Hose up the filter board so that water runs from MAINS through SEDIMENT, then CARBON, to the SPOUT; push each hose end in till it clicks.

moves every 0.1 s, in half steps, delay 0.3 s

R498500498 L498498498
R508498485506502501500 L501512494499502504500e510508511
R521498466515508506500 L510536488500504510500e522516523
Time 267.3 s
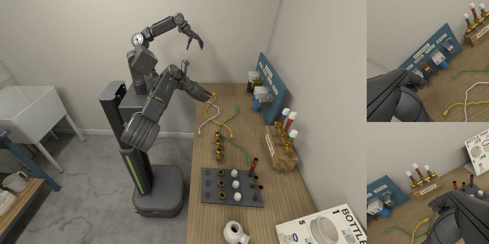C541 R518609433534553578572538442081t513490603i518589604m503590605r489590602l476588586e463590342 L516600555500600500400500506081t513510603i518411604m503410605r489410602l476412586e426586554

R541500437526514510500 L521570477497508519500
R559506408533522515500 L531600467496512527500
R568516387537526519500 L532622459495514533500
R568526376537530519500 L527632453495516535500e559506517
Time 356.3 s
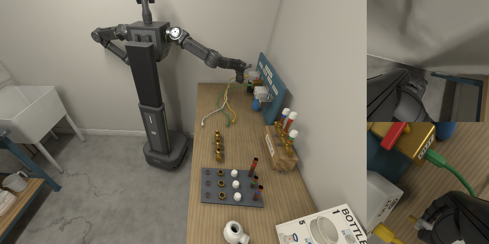C541 R622681588531551580499585447012t512527604i519551604m506550606r491536547l482535543e547611533 L410676631586528457503414449081t513510603i518411604m503410605r489410602l476412586e320592643

Ri498490496
hold
hold
R507500495
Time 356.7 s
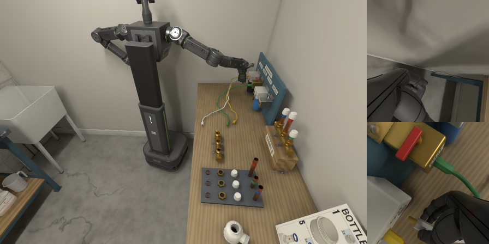C541 R625680587531552580499584446012t511526604i520550604m505550606r491536547l482535543e548611534 L410676631586528457503414449081t513510603i518411604m503410605r489410602l476412586e320592643

R515502490
R514502488
Rt503529487
R507500495
R510498497
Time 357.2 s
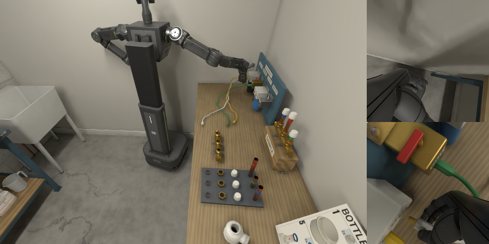C541 R626681586531552580499584446012t511526604i520550604m505550606r491536547l482535543e549611535 L410676631586528457503414449081t513510603i518411604m503410605r489410602l476412586e320592643

R512498498
R512498498
R510498499
Rt504529487
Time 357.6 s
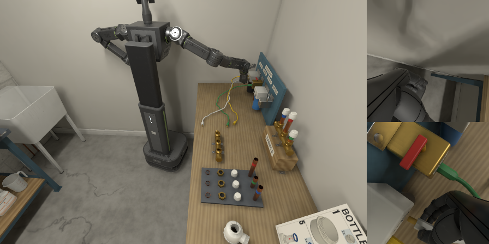C541 R628681585531552580499584446012t511526604i520550604m505550606r491536547l482535543e549611536 L410676631586528457503414449081t513510603i518411604m503410605r489410602l476412586e320592643

hold
hold
R500498502500504500500
R503498504501514506500
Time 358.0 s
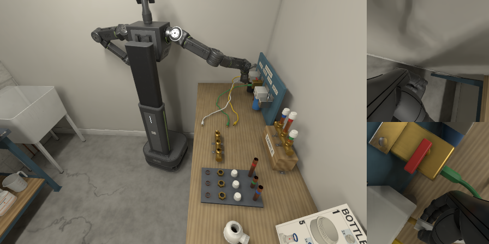C541 R629681585531552580499584446012t512526604i520550604m505550606r491536547l482535543e550612537 L410676631586528457503414449081t513510603i518411604m503410605r489410602l476412586e320592643

R505496507501522510500
R507496507502524512500
R507496505501520510500
R509498503
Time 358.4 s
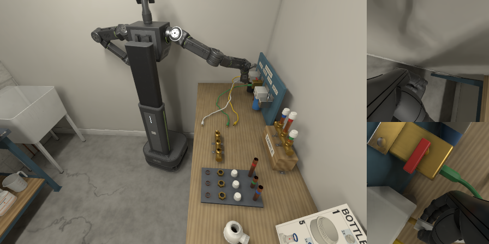C541 R629680586534552578494584446012t512526604i520550604m505550606r491536547l482535543e550611538 L410676631586528457503414449081t513510603i518411604m503410605r489410602l476412586e320592643

Rt506529486m498478486
hold
R510500500
hold
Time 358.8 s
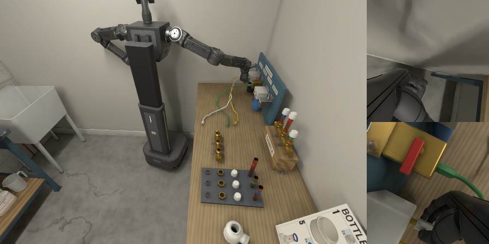C541 R630680586538553576486584448012t511526604i520550604m505550606r491536547l482535543e551611539 L409676631586528457503414449081t513510603i518411604m503410605r489410602l476412586e320592643

hold
hold
hold
R502500500
